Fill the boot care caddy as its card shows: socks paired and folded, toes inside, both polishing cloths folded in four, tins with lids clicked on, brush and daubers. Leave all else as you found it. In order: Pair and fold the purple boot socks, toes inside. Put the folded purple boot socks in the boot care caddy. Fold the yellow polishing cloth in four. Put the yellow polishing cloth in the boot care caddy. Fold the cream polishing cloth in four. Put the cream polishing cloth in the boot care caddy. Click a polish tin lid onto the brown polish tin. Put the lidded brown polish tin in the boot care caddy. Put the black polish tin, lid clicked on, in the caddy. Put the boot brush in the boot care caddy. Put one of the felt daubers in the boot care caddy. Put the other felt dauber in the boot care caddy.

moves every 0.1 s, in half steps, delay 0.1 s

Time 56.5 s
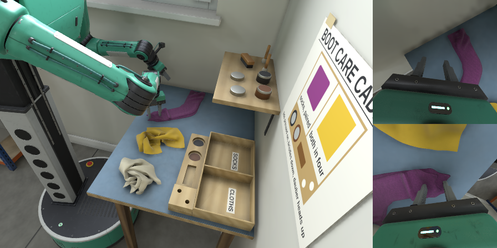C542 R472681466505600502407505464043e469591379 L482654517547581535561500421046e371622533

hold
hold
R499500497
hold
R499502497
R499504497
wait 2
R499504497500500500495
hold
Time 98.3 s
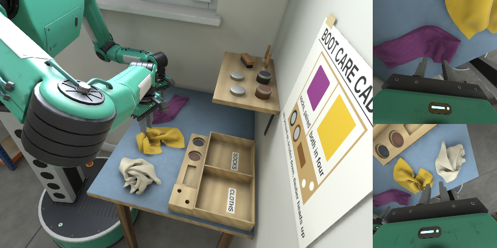C542 R474637393499600500446499416022e464553306 L476665471501600498420500440040e402626529

L535496556499480497504e502498507
L532498550499480497500
L529498547499480497500
L530500545501480498500
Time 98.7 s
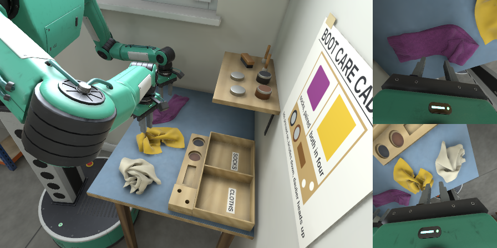C542 R474637393499600499446499416022e464553306 L484664484503600497430499428048e403625531

L528502545500480500500
L526506544500480500500
L526506544500482500500
L528508545501482498500
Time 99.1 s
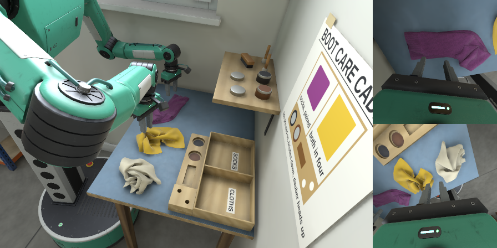C542 R474637393499600500446499416022e464553306 L491665494504600496442499419048e404625532

L529510543501480498500
L529512543500480500500
L527512542500482500500
L520510533501486498500
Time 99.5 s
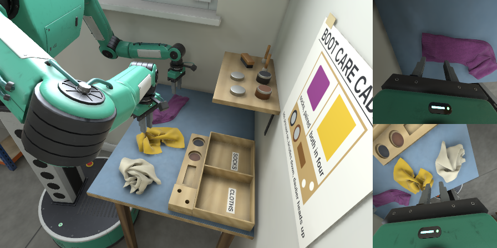C542 R474637393499600499446499416022e464553306 L498668505504600497456499410048e407624533

L513506522501492498500
L507502511502496501500
hold
hold
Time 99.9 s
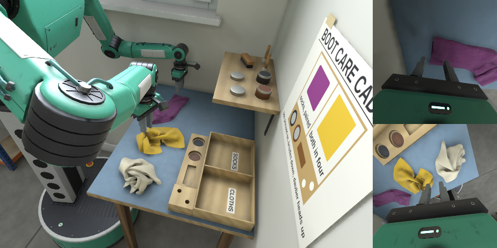C542 R474637393499600499446499416022e464553306 L502670510504600498463499407048e409624533

hold
hold
L503504499498500499496
L510512495497500501500
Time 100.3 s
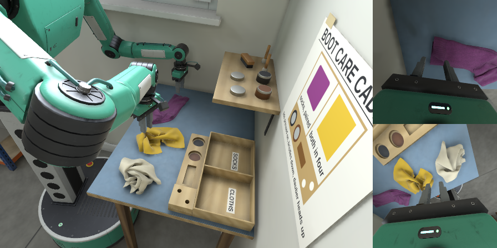C542 R474637393499600499446499416022e464553306 L502670510504600498463500407048e409624533

L515522495499500504500
L512526496499500504500
L505530498
L498530499
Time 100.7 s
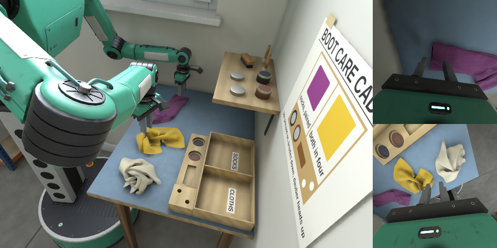C542 R474637393499600499446499416022e464553306 L505675509502600496463497407044e413624531

L496524499
L498516499
L498508499
hold
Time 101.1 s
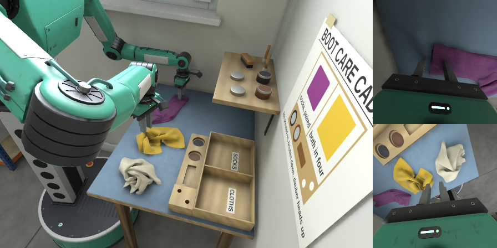C542 R474637393499600499446499416022e464553306 L505680509502600496463497407044e412624530

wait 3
L497500501
L497502501
L498504499
L498504499
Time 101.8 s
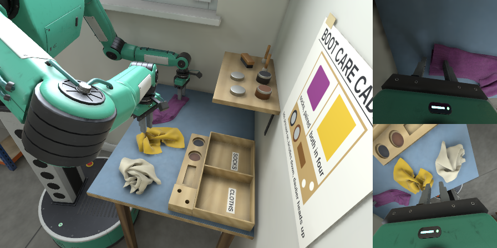C542 R474637393499600499446499416022e464553306 L505681509502600496463497407044e412624530

L498504499
L498504499
L498504499
hold
L498506499500500500496
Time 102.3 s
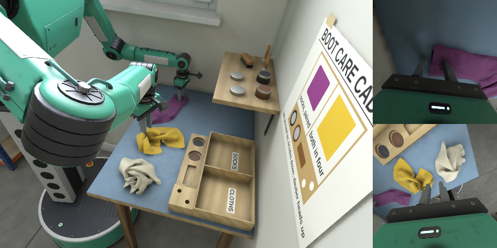C542 R474637393499600500446499416022e464553306 L505682509502600496463497407043e412624530

hold
L497504501
hold
L497504501500498500495
